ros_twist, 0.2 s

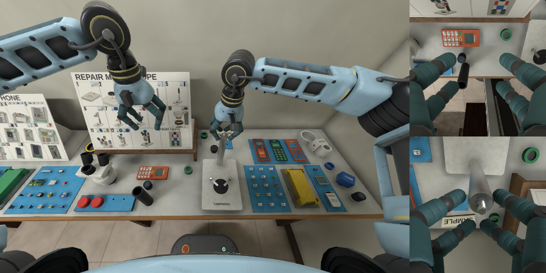R 448 -68 1008, 1 4 -100, -4 100 4, 27, tips 19 -20 130, 19 24 131, -19 10 127, -19 -10 127. L 423 168 1087, 0 0 -100, 0 -100 0, 45, tips 19 31 131, 19 -30 131, -19 -30 131, -19 30 131. Base. Head 0 50. Camera 131 0 1369, 64 0 -77, 0 -100 0

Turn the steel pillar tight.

right_twist: {linear: {x: 0.000, y: 0.000, z: 0.000}, angular: {x: 0.00, y: 0.00, z: 0.00}}
right_gripper: {position: 0.033}
right_thumb: {thumb_x: 0.000, thumb_y: -0.005, thumb_z: 0.004}
right_index: {index_x: 0.000, index_y: -0.009, index_z: 0.004}
right_middle: {middle_x: 0.000, middle_y: 0.023, middle_z: 0.010}
right_ring: {ring_x: 0.000, ring_y: -0.023, ring_z: 0.010}
left_twist: {linear: {x: 0.000, y: 0.000, z: 0.000}, angular: {x: 0.00, y: 0.00, z: 0.00}}
left_gripper: {position: 0.045}
left_thumb: {thumb_x: 0.000, thumb_y: 0.000, thumb_z: 0.000}
left_index: {index_x: 0.000, index_y: 0.000, index_z: 0.000}
left_middle: {middle_x: 0.000, middle_y: 0.000, middle_z: 0.000}
left_ring: {ring_x: 0.000, ring_y: 0.000, ring_z: 0.000}
cmd_vel: {linear: {x: 0.000, y: 0.000}, angular: {z: 0.00}}
head: {pan: 0.00, tilt: 0.00}
